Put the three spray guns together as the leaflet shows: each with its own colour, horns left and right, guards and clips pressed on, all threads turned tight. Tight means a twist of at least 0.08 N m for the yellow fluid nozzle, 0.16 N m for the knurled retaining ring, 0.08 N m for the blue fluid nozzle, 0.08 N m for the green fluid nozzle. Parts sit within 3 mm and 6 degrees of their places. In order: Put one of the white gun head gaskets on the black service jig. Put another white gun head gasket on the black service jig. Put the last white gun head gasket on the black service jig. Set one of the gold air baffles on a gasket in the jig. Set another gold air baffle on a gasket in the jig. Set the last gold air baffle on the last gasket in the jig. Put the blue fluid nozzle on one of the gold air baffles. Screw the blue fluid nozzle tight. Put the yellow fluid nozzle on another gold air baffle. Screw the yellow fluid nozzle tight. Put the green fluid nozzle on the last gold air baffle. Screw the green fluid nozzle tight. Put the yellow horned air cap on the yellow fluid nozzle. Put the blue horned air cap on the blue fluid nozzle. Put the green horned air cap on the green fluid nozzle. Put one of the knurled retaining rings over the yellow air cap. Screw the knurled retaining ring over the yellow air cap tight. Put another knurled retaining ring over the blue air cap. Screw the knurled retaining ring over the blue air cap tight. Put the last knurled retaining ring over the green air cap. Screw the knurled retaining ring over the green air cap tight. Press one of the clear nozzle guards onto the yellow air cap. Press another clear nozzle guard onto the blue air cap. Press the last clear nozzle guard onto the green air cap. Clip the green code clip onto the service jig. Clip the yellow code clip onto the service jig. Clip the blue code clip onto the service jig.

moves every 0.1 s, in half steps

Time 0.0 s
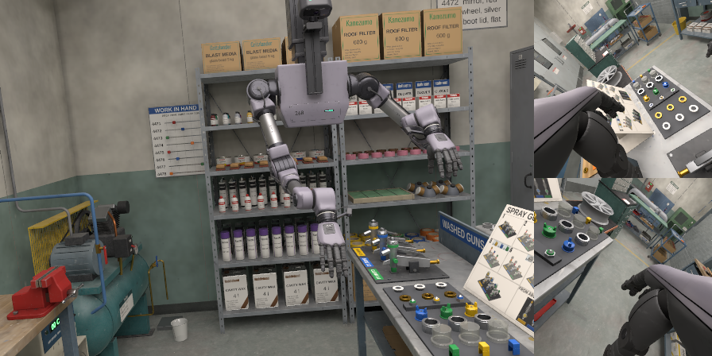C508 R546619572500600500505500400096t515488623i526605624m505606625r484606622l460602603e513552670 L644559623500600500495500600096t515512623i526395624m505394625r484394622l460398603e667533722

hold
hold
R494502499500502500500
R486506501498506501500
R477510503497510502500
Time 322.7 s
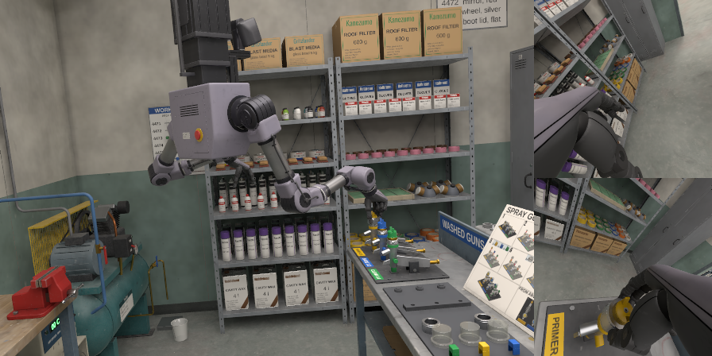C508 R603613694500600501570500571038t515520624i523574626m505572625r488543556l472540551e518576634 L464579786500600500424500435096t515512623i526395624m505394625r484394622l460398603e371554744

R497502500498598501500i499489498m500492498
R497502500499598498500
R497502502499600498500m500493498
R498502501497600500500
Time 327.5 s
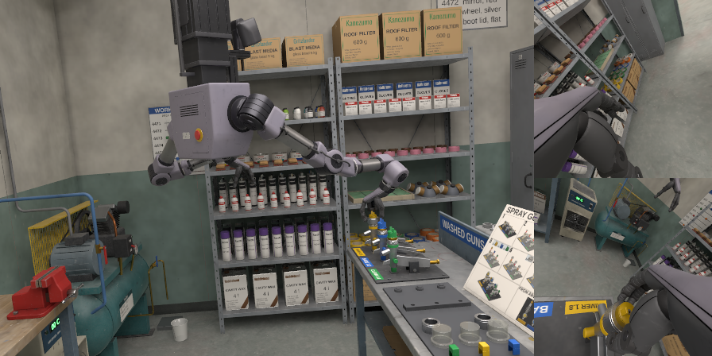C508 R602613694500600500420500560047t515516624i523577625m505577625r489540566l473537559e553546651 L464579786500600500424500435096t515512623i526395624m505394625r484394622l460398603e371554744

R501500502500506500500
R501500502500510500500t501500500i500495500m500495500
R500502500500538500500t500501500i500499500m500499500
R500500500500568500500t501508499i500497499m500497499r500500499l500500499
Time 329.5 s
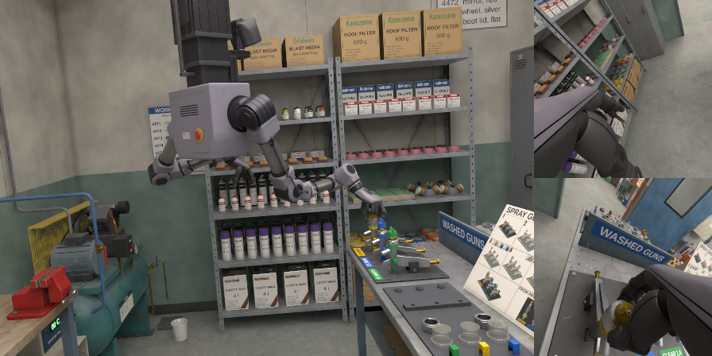C508 R602613694500600501583501445038t515519624i523572625m505572625r488542556l472539551e517567658 L464579786500600500424500435096t515512623i526395624m505394625r484394622l460398603e371554744

R502500499500602500500
R502500499500602500500
R500500497498572501500
R500500497498534501500
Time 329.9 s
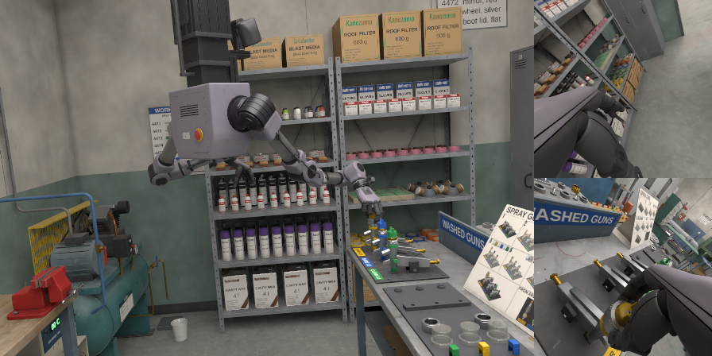C508 R602613694500600500530500405038t513519624i523572625m505572625r488543555l472540550e531552669 L464579786500600500424500435096t515512623i526395624m505394625r484394622l460398603e371554744

hold
hold
Rt503517497i499493499m500493498
R499500498500498500500t501508499i500497499m500497499
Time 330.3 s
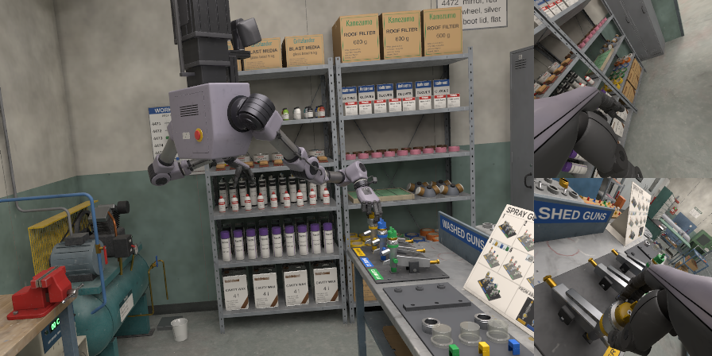C508 R602613694500600500526500403039t514519624i523572625m505572625r488543555l472540550e532550670 L464579786500600500424500435096t515512623i526395624m505394625r484394622l460398603e371553744

R499500498500496500500t499500500i500501500m500500501
R500500500501494502500t499500500m500501500
R500500500501488502500t499500500i500501500
R500502500500456500500t500499500i500501500m500501499
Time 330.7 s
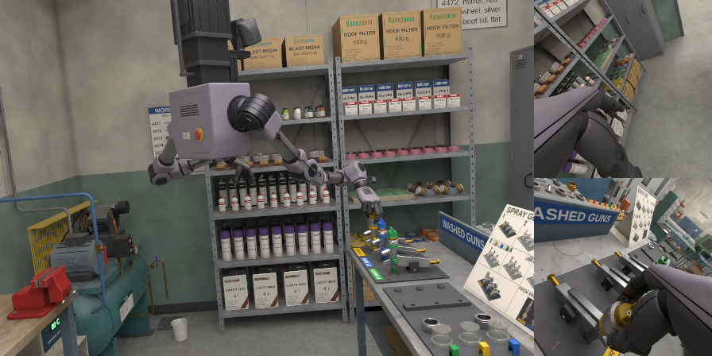C508 R603613694500600500535500406042t514517625i523574625m505574626r488543555l472540550e531552669 L464579786500600500424500435096t515512623i526395624m505394625r484394622l460398603e371553744

R498502501500420500500i500502500m500502500
R497502500500404500500t500497500i500503500m500503500
R500500500502400499500t500498500
R501500502502398499500t500499500m500503500r500499503l500499502
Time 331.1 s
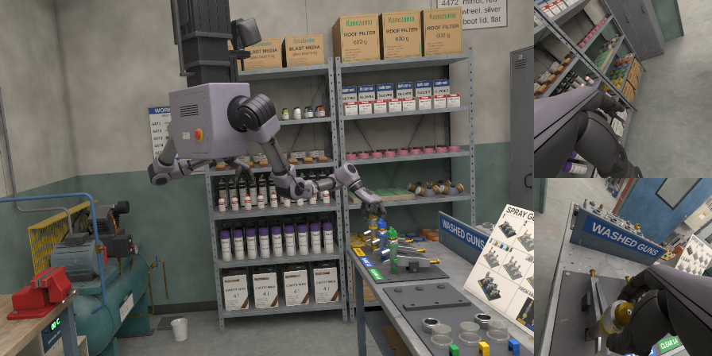C508 R602613695499600500588501453047t514514625i523577625m505577626r488543555l472540550e517567659 L464579786500600500424500435096t515512623i526395624m505394625r484394622l460398603e371553744

R500500500502398499500t501501500i500501500m500501500r500499505l501498505
R500500500502400499500r500499505l501497505
R500500500502402499500r500499505l500499505
R500500500502400499500r500499505l500500504
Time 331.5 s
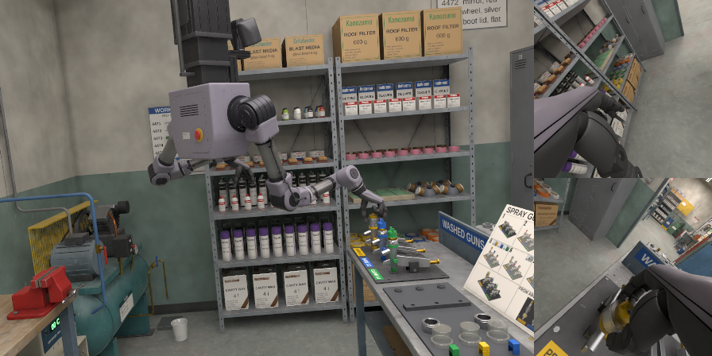C508 R602614694499600500597501525047t515515625i523577625m505578626r489541562l473537556e511575646 L464579786500600500424500435096t515512623i526395624m505394625r484394622l460398603e371553744

R500498500502400499500r500499505l500500503
R501498502502398499500r500499503l500500502
R501500502501398502500
R500498500501398502500
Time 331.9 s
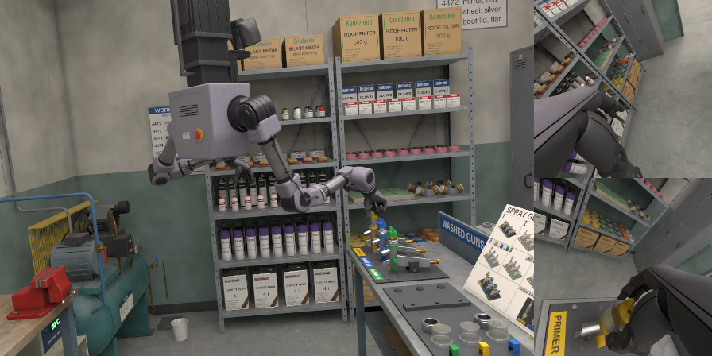C508 R602614694500600499553501585047t515515625i523577625m505578626r489540566l473537559e520575634 L464579786500600500424500435096t515512623i526395624m505394625r484394622l460398603e371553744

R500498500501400502500
R500498500502400503500
R500498500502398503500
R502498499501400502500
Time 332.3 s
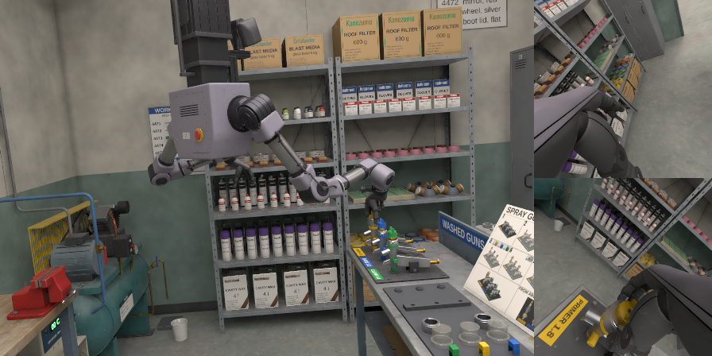C508 R602614694501600499481501598047t515515625i523577625m505578626r489540566l473537559e537568632 L464579786500600500424500435096t515512623i526395624m505394625r484394622l460398603e371553744

R500498500501400502500
R500496500500408503500
R501496502500420503500
R500498500500438503500
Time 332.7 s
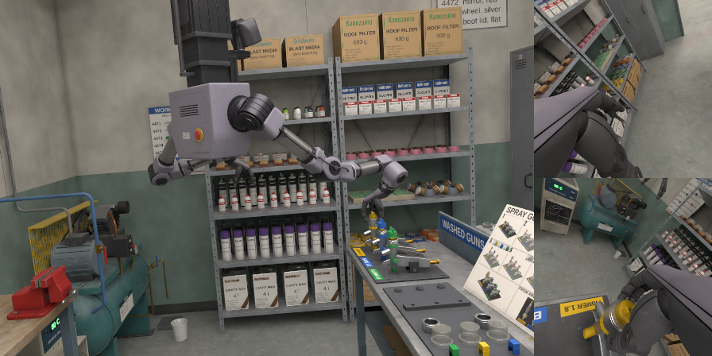C508 R602614694500600500426500567047t515515625i523577625m505578626r489540566l473537559e551551646 L464579786500600500424500435096t515512623i526395624m505394625r484394622l460398603e371554744

R497496500498466501500
R497498500
R497502500500500500500
hold
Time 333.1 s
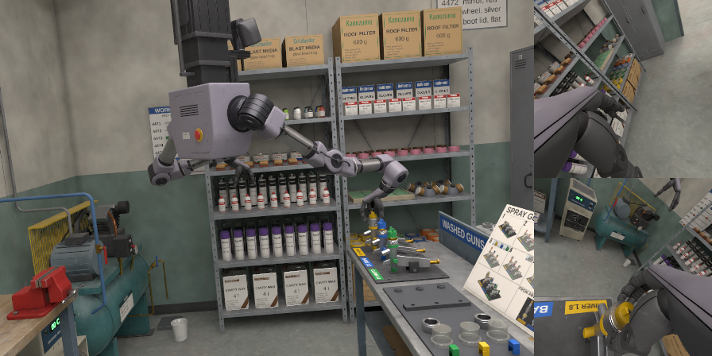C508 R602613694500600500420500560047t515515625i523577625m505578626r489540566l473537559e553545651 L464579786500600500424500435096t515512623i526395624m505394625r484394622l460398603e371554744

R503498500500500500500
hold
R500500500
Rt500503500i500498500m500497500
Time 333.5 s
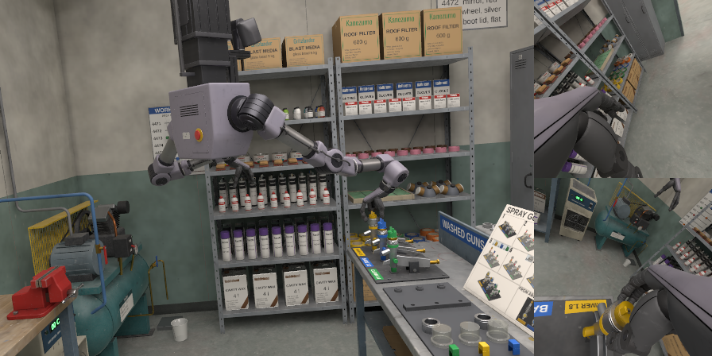C508 R602613694500600500420500560047t515516625i523577625m505578626r489540566l473537559e554545651 L464579786500600500424500435096t515512623i526395624m505394625r484394622l460398603e371554744

R500500500500502500500t500505500i500495500m500494500
R500500500500504500500t500505500
R500500500500506500500t501500500i500495500m500494500
R500500500500516500500t501505499i500499500m500497499
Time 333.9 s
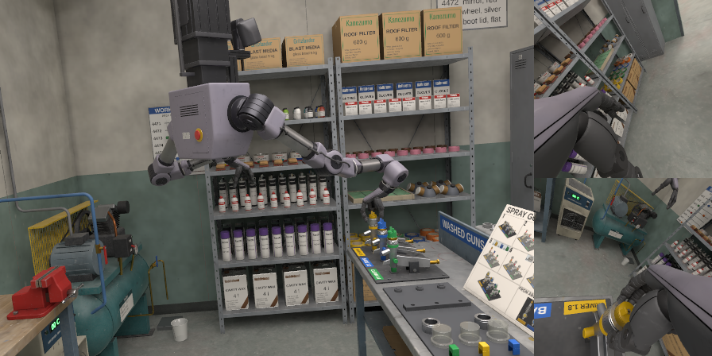C508 R602613694500600500422500563041t515517625i523573625m505573626r489540566l473537559e553546650 L464579786500600500424500435096t515512623i526395624m505394625r484394622l460398603e371554744

R502502499500546500500t501513498i500496499m500495498r500500498l500500498
R502502499500570500500t501520496i500494499m500493497r500500497
R500500500500586500500i499492498m500492497l500500497
R498500501500596500500i499491498m500490497r500500497
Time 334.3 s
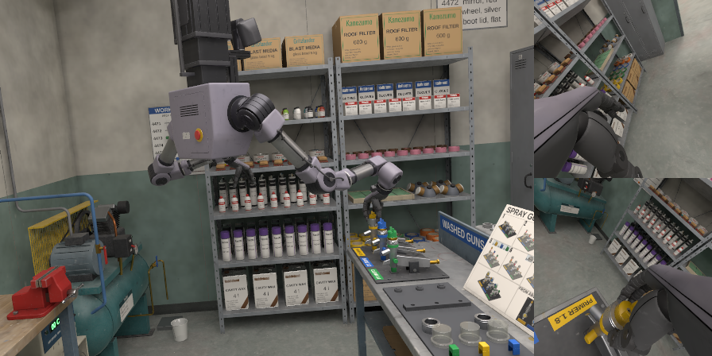C508 R602613694500600499467501594039t514520624i523574625m505574625r489540563l473538556e544561638 L464579786500600500424500435096t515512623i526395624m505394625r484394622l460398603e371553744

R498500501502598499500r500500497l500500498
R501500502502600499500l500500498
R501500502502600499500r500500497l500500498
R501500502500600500500
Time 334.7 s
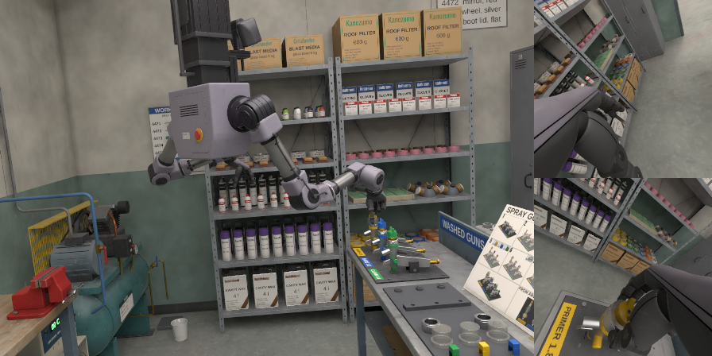C508 R602613694499600500539500592039t514520624i523573625m505573625r489540559l473538554e528573631 L464579786500600500424500435096t515512623i526395624m505394625r484394622l460398603e371553744

R501500502500602500500r500501497l500501498
R501500502499602498500
R503500500499600498500
R503500500497598500500r500501499l500501499
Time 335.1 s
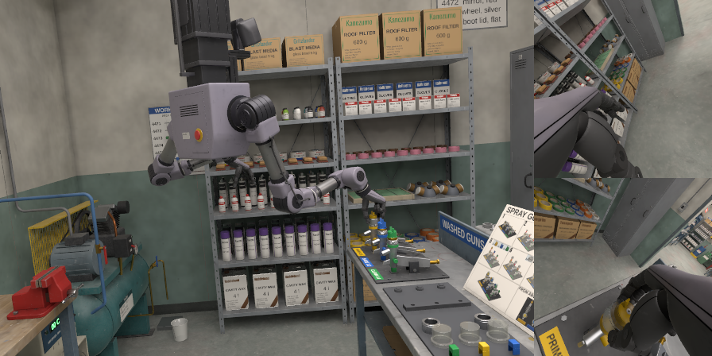C508 R602614694499600501592500539039t514519624i523573625m505573625r488541557l473538552e514576639 L464579786500600500424500435096t515512623i526395624m505394625r484394622l460398603e371554744

R503500500497600500500
R501500502497600500500
R500500500499602498500r500501499l500501499
R502500499499600498500
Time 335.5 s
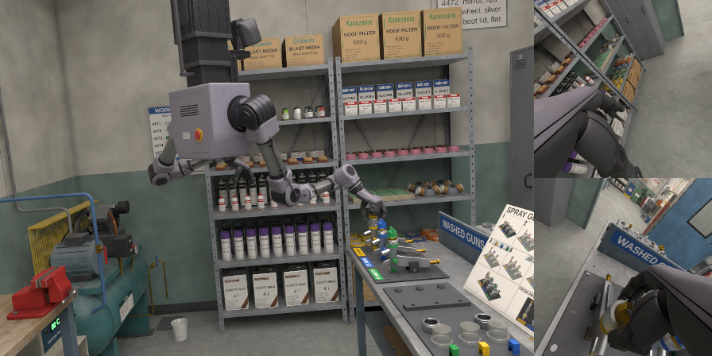C508 R602614694500600501594501466039t514519624i523573625m505573625r488542556l472540551e512571652 L464579786500600500424500435096t515512623i526395624m505394625r484394622l460398603e371554744

R502500499497602500500
R502500499498600501500
R500500497500600500500
R500500497500596500500t503518496
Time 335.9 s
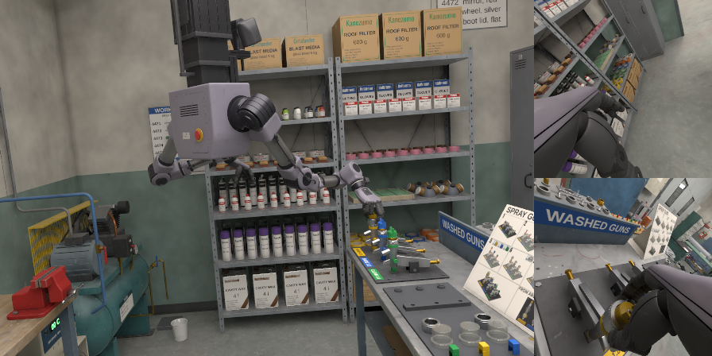C508 R602614694500600501545500411039t514519624i523573625m505573625r488543556l472540551e525559665 L464579786500600500424500435096t515512623i526395624m505394625r484394622l460398603e371554744

R500500497498564501500
R500500497498526501500
R499500498
hold
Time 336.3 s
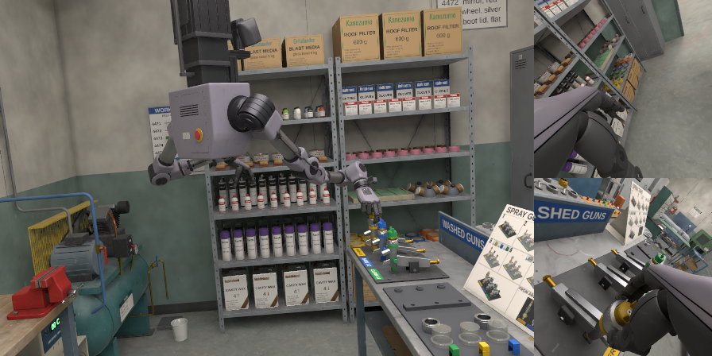C508 R602614694500600500526500403039t515519624i523573625m505572625r488543556l472540551e532550670 L464579786500600500424500435096t515512623i526395624m505394625r484394622l460398603e371554744

Rt502516497i500494499m500493498
R502500499500496500500t501507499i500497500m500497499
Rt500499500i500501500m500501500
R500500500500496500500
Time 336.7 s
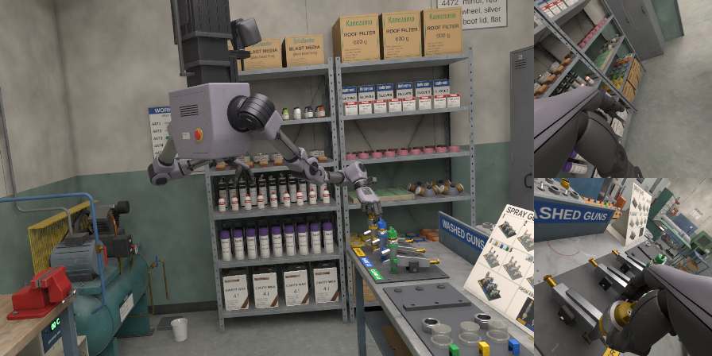C508 R602614694500600499527499404042t515517624i523573625m505573625r488543556l472540551e532550670 L464579786500600500424500435096t515512623i526395624m505394625r484394622l460398603e371553744

R500500500501492502500i500501500m500501500
R500502500503462500500t500500499i500501500m500501500
R501502502502424499500t500499500i500502500m500502500
R497502500500406500500t500498500m500502500
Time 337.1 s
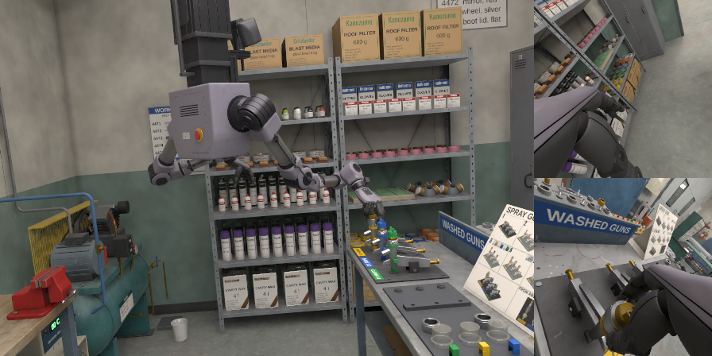C508 R602614694499600500561501421044t515516624i523575625m505575625r488543556l472540551e525559665 L464579786500600500424500435096t515512623i526395624m505394625r484394622l460398603e371554744

R500500500500398500500t500499500
R500500500499400498500i500501500m500502500r500499503l500499502
R500500500500400497500t500501500i500501500r500499505l501498505
R500500500502398499500r500499505l501498506
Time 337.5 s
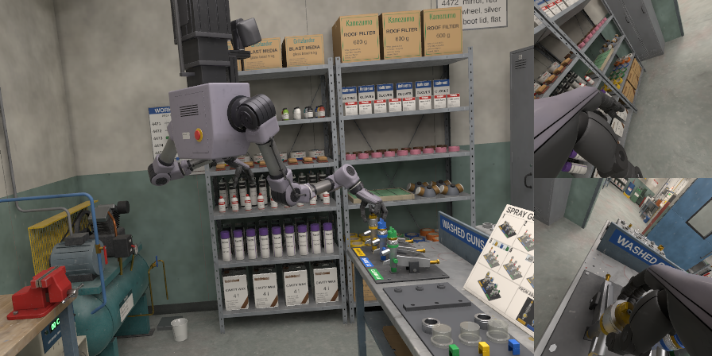C508 R602614694499600500599501485046t515515624i523576625m505577625r488542559l473538554e512571653 L464579786500600500424500435096t515512623i526395624m505394625r484394622l460398603e371553744

R500500500502400499500i500501500r500499506l500499505
R500500500502400499500r500499505l500500504
R500500500503398500500r500499504
R500498500501398502500
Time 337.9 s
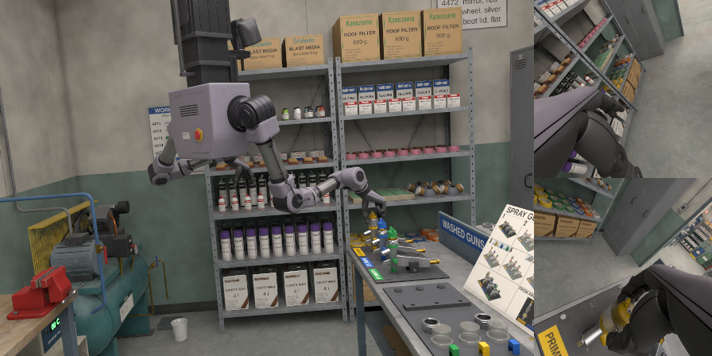C508 R602614694500600499583501556046t515516624i523577625m505577625r489540565l473538559e513576640 L464579786500600500424500435096t515512623i526395624m505394625r484394622l460398603e371553744

R500498500501400502500
R500498503503400500500r500500501
R498498501503400500500
R500498500501400502500
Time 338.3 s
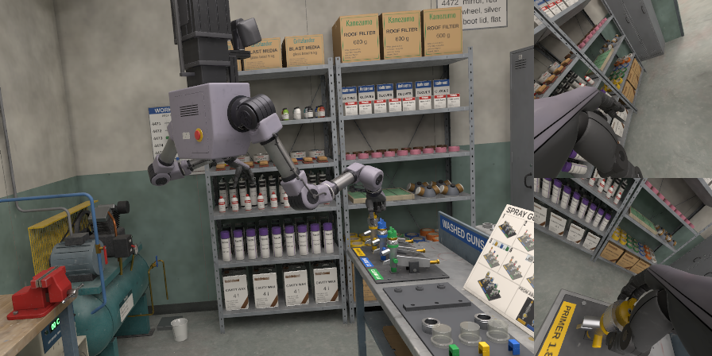C508 R602614694501600499521501598046t515516624i523577625m505577625r489540566l473538559e527573631 L464579786500600500424500435096t515512623i526395624m505394625r484394622l460398603e371553744

R500498500501400502500
R503498500502400503500
R500498500501402504500
R500496500500408503500
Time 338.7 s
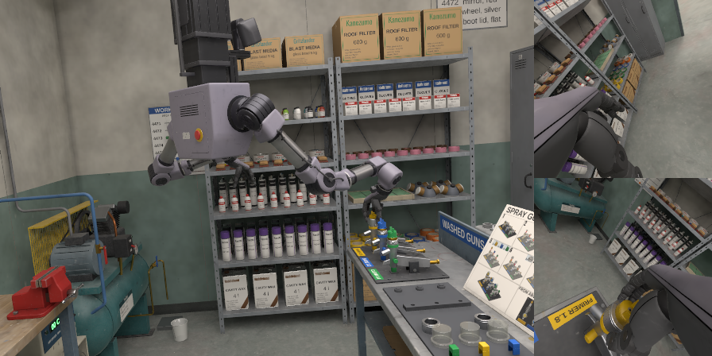C508 R602614694501600500450501587046t515516624i523577625m505577625r489540566l473538559e544561638 L464579786500600500424500435096t515512623i526395624m505394625r484394622l460398603e371554744

R500498500501420502500
R500498500501432502500
R498496501498460501500
R498498501498486501500
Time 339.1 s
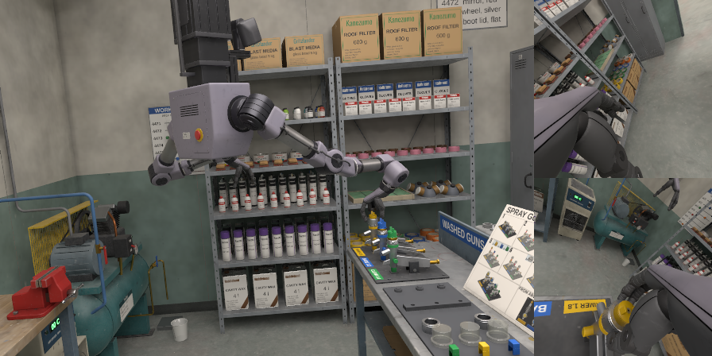C508 R602614694500600500420500560046t515516624i523577625m505577625r489540566l473538559e553545651 L464579786500600500424500435096t515512623i526395624m505394625r484394622l460398603e371554744

hold
hold
hold
hold
R498500501
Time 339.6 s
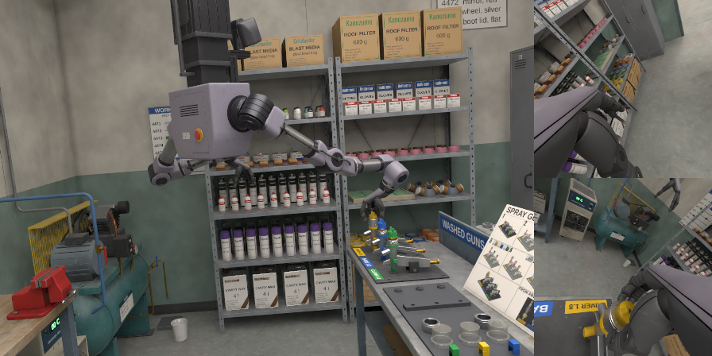C508 R602614694500600500420500560046t515516624i523577625m505577625r489540566l473538559e554544652 L464579786500600500424500435096t515512623i526395624m505394625r484394622l460398603e371554744

hold
hold
hold
R501500502500502500500t500502500i500499500m500498500
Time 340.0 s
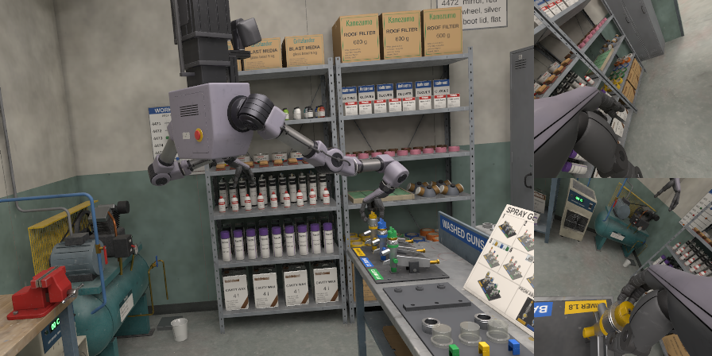C508 R602614694500600500420500560046t515516624i523577625m505577625r489540566l473538559e554544651 L464579786500600500424500435096t515512623i526395624m505394625r484394622l460398603e371554744

R501500502500504500500t500505500i500496500m500495500
R502500499500504500500m500495500
R500500500500510500500t500499500i500496500m500495500
R500500500500536500500t500501500i500501500m500499500
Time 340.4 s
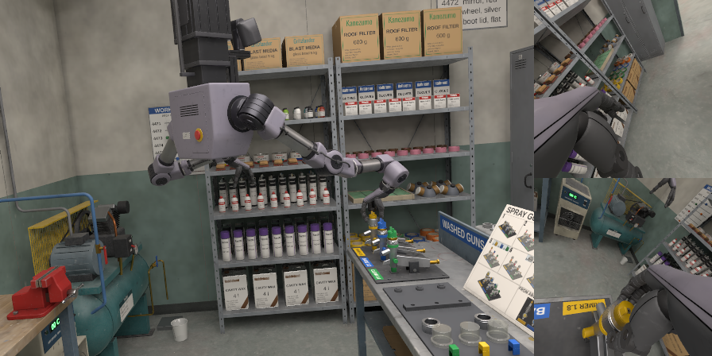C508 R602614695500600500425500566042t515517624i523574625m505573626r489540566l473538559e553546650 L464579786500600500424500435096t515512623i526395624m505394625r484394622l460398603e371553744

R500502500500562500500t500508499i500498500m500497499r500500499l500500499
R499502498500578500500t501516497i500495499m500495498r500500497l500500497
R500500500500588500500t502518497i499492499m500492498
R498502501500598500500m500492498r500500497
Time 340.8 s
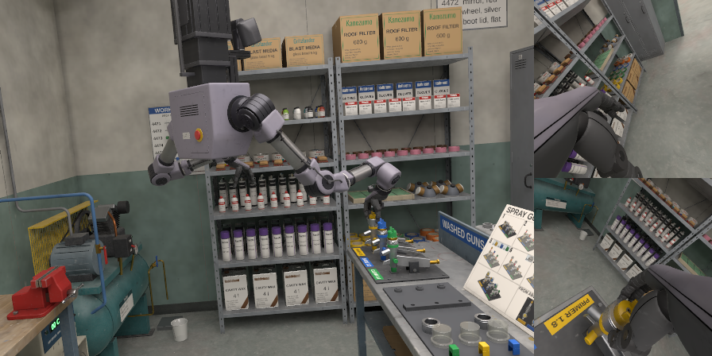C508 R602614694500600499476501597039t514520624i523574625m505573625r489540563l473538557e542563636 L464579786500600500424500435096t515512623i526395624m505394625r484394622l460398603e371553744

R498500501502602499500t503518497i499491499m500491498r500500497l500500498
R498500501502602499500l500500498
R498502501502602499500m500491497r500500497l500500498
R500502503500602500500l500501498
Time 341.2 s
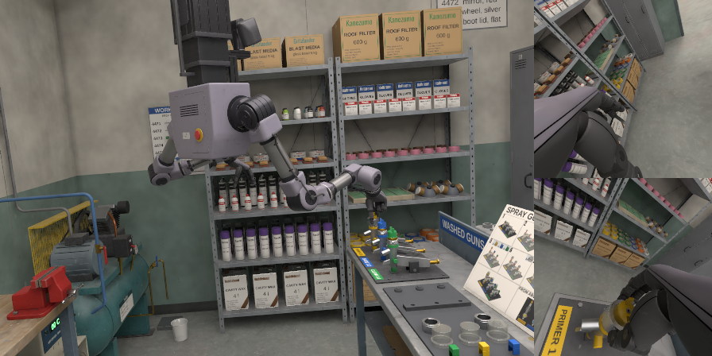C508 R602614694499600500549500587039t514519624i523573625m505572625r489540560l473538554e526574631 L464579786500600500424500435096t515512623i526395624m505394625r484394622l460398603e371554744

R500502503500600500500r500501497l500501498
R500502503499602498500
R500502503499600498500r500501498l500501498
R500500503499602498500
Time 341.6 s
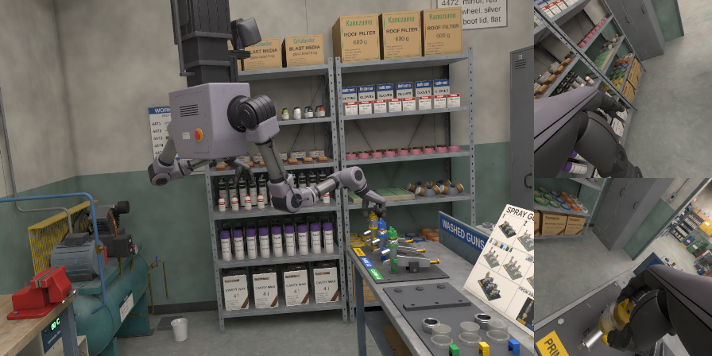C508 R602614694499600501596501529039t514519624i523573625m505572625r488541557l472539552e513576641 L464579786500600500424500435096t515512623i526395624m505394625r484394622l460398603e371554744

R500500503497600500500m500492498r500501498
R500502503497600500500
R500502503499600498500
R500500503499602498500
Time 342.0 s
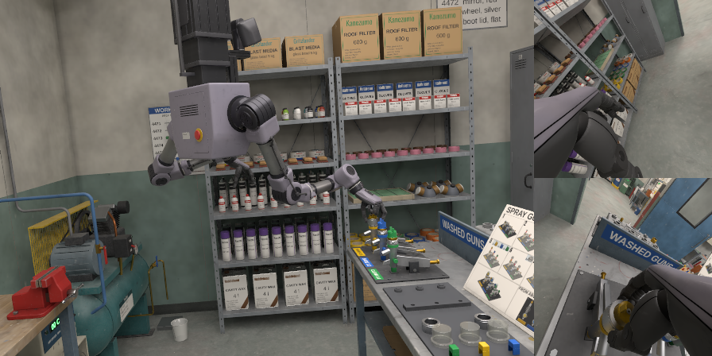C508 R602614694500600501590501456039t514519624i523573625m505572625r488542556l472540551e513570654 L464579786500600500424500435096t515512623i526395624m505394625r484394622l460398603e371554744

R500500503497602500500
R501500502498602501500
R501500502498600501500
R501500502498582501500t505518496r500501500l500501499
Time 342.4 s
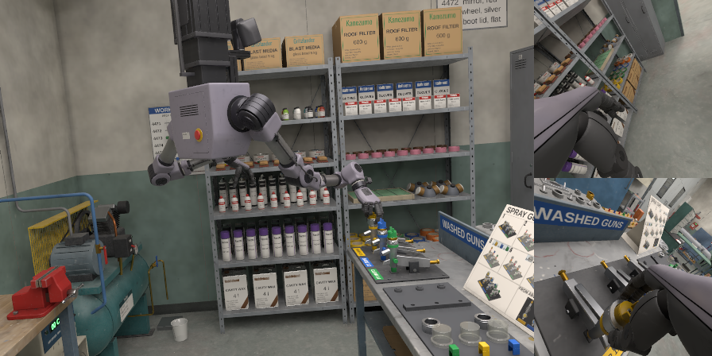C508 R602614694500600501538501407039t514519624i523573625m505572625r488542556l472540551e527557666 L464579786500600500424500435096t515512623i526395624m505394625r484394622l460398603e371554744

R501500502498544501500
hold
hold
R503500500
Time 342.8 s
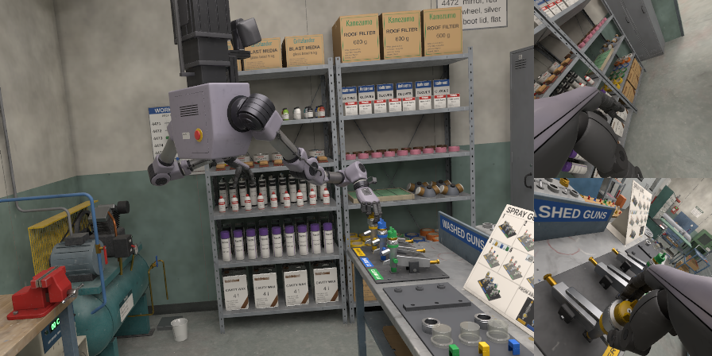C508 R602614694500600501526500404039t515519624i523573625m505572625r488543556l472541551e532551670 L464579786500600500424500435096t515512623i526395624m505394625r484394622l460398603e371554744

R500500500500500500500
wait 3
R500500500
hold
hold
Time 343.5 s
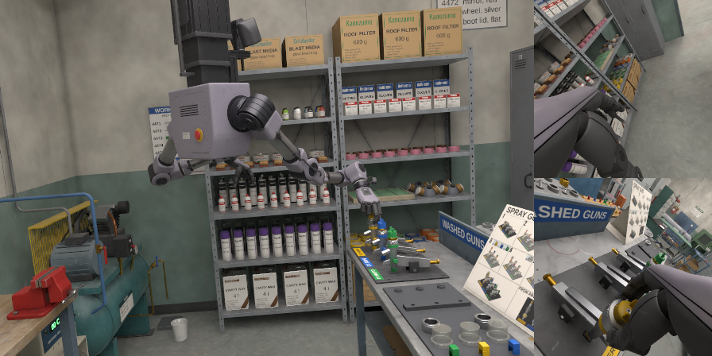C508 R602614694500600500526500404039t516519624i523573626m505572625r488543556l472541550e532551669 L464579786500600500424500435096t515512623i526395624m505394625r484394622l460398603e371554744

hold
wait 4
R503500500500498500500t501515497i499493498m500493498
R506500501500496500500t501506499i500497499m500497499
R504500499500496500500t500499500i500500501m500501500
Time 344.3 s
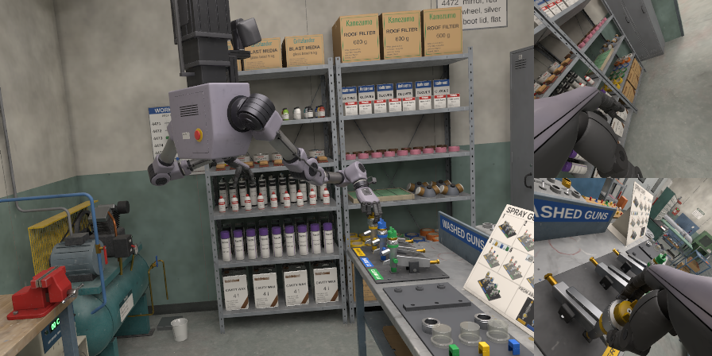C508 R602614694500600500528500404040t516518624i523574625m505572625r488543556l472541550e532551669 L464579786500600500424500435096t515512623i526395624m505394625r484394622l460398603e371553744

R504500499500490500500i500501500
R504500502500456500500i500501500m500501500
R501502502500418500500t501500500i500501500m500501500
R497502500500404500500t501498500i500503500m500502500
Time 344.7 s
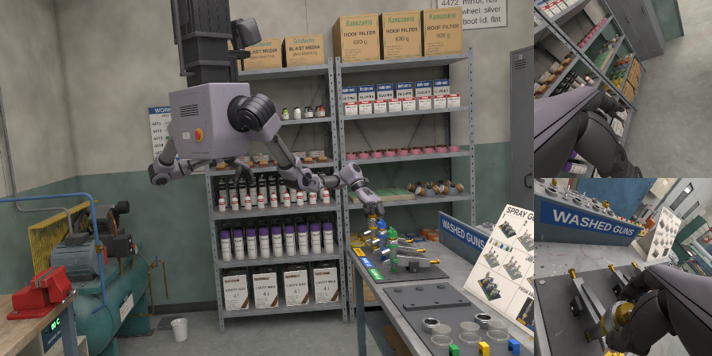C508 R602614695499600500565501424043t516517624i523575626m505574626r488543556l472541550e524559665 L464579786500600500424500435096t515512623i526395624m505394625r484394622l460398603e371554744

R499500498500400500500t500497500i500503500m500503500
R500500500500400497500
R500502500502400499500t499500500r500498504l500499504
R500502500502402499500t499501500r500499505l501497505
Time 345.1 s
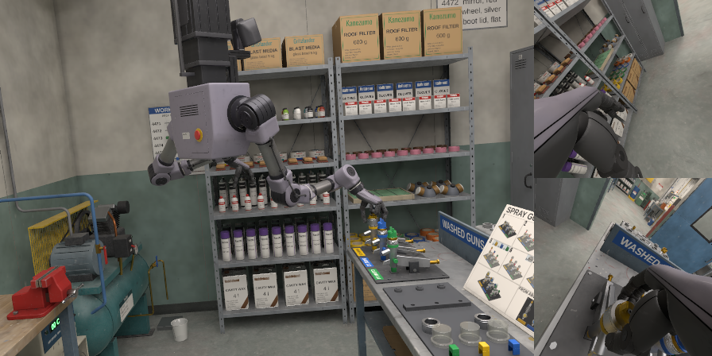C508 R602614694499600500599501488048t516515624i523578626m505577626r488542558l472540553e512572652 L464579786500600500424500435096t515512623i526395624m505394625r484394622l460398603e371553744

R501498502502402499500r500499505l501498506
R500500500502398499500r500499506l500499505
R500500500500398500500t500501500l500500504
R500500500501402502500r500499504
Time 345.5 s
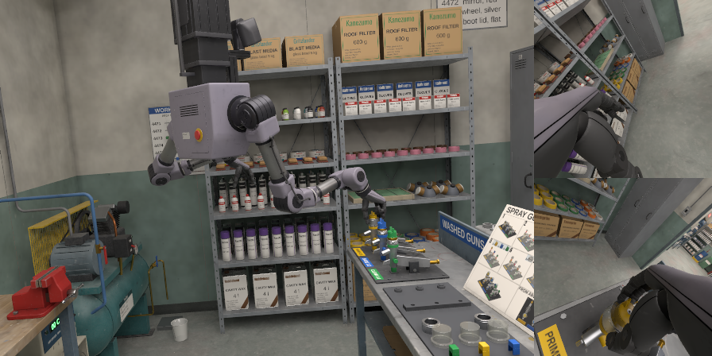C508 R602614695500600499580500560047t515516624i523578626m505577626r489541564l473538559e514576640 L464579786500600500424500435096t515512623i526395624m505394625r484394622l460398603e371553744

R498500501501400502500r500499502
R500498500501400502500
R500498500502400503500
R500498500502398503500
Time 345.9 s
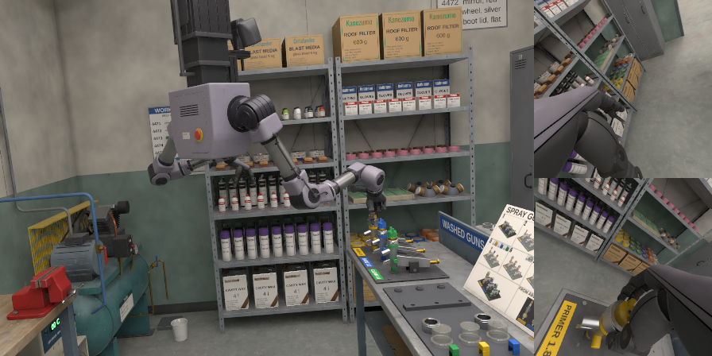C508 R602614695501600499518501598047t515516624i523578626m505577626r489540566l473538559e528572631 L464579786500600500424500435096t515512623i526395624m505394625r484394622l460398603e371553744

R499500498501400502500
R500500500500400503500
R500498500500404503500
R500496500500414503500
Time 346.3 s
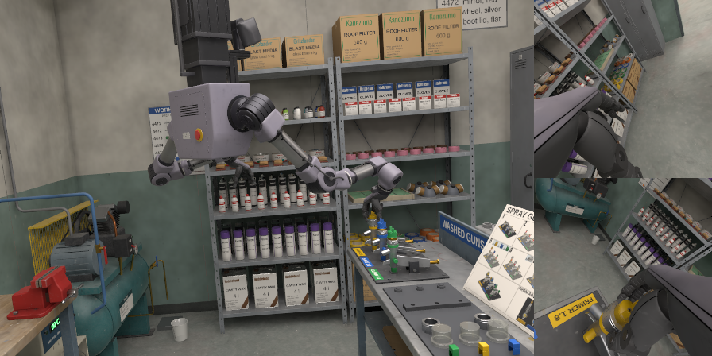C508 R602614695501600500448501585047t515516624i523578626m505577626r489540566l473538559e544560639 L464579786500600500424500435096t515512623i526395624m505394625r484394622l460398603e371554744

R499498498500424503500
R499498498500436503500
R498496501500462503500
hold
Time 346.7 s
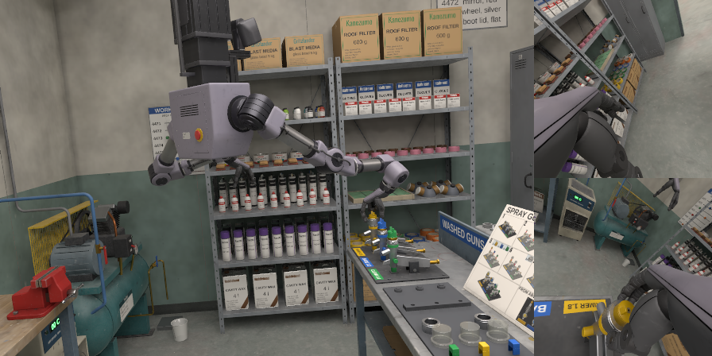C508 R602614695500600500420500560047t515516624i523578626m505577626r489540566l473538559e554544651 L464579786500600500424500435096t515512623i526395624m505394625r484394622l460398603e371554744

hold
hold
R500500500t500502500i500498500m500497500
R499500498500504500500t500505500i500495500m500494500
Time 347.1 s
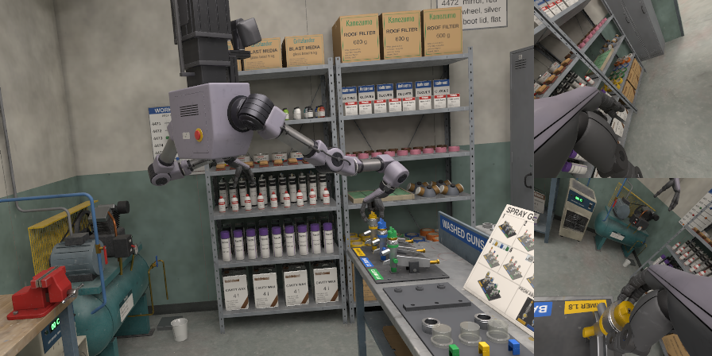C508 R602614694500600500420500560045t515517624i523577626m505576626r489540566l473538559e554544652 L464579786500600500424500435096t515512623i526395624m505394625r484394622l460398603e371554744

R500500497500506500500
R500502497500510500500t500499500i499495500m500494500
R500502500499536498500t500501500i500499500m500498499
R500502500499564498500t501508499i500496499m500496498r500500499l500500499
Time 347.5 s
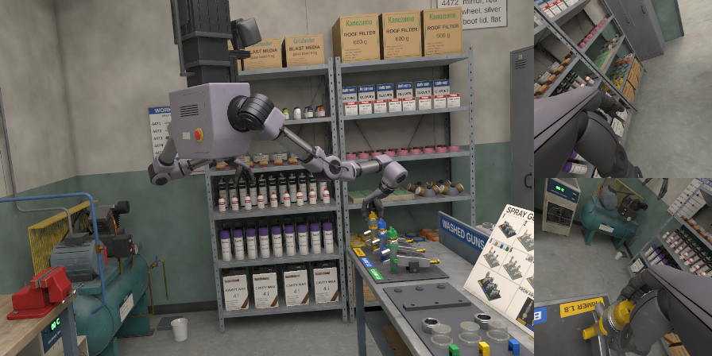C508 R602614694500600499434501575041t515517625i523573626m505573626r489540566l473538559e551551647 L464579786500600500424500435096t515512623i526395624m505394625r484394622l460398603e371553744

R500502497500582500500t501516497i500493498m500494497r500500497l500500497
R502500499502592499500t502519496i499491498m500491497
R500500500502598499500r500500497
R501500502502600499500m500490498r500500497l500500498
